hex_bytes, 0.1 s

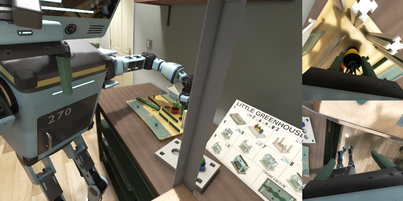R -189 134 251, 0 100 0, -50 0 -86, 110. L 249 521 923, 0 100 -1, -50 -1 -87, 51. Base. Camera 600, 3 44 90, 100 -7 0

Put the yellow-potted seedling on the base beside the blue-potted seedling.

80080080080080080000081182B6DA8018037D6902800800800
